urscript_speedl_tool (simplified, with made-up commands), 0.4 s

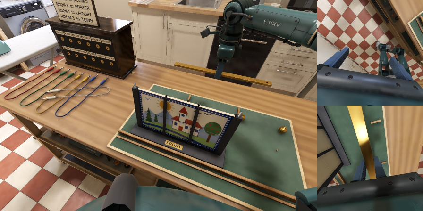R 230 329 503, 1 100 0, 40 0 92, 22. L -420 203 128, 0 100 0, 98 0 19, 110. Base. Head -11 45. Camera 1338, 0 71 71, 100 0 0

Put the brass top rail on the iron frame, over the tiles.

right: speedl(in_tool([0.062, -0.161, -0.104, 0.00, 0.00, 0.00]), a=5)
right: rq_move(255)
left: speedl(in_tool([0.000, 0.000, 0.000, 0.00, 0.00, 0.00]), a=5)
left: rq_move(0)
set_base([0.000, 0.000, 0.000])
set_head([0.00, 0.00])
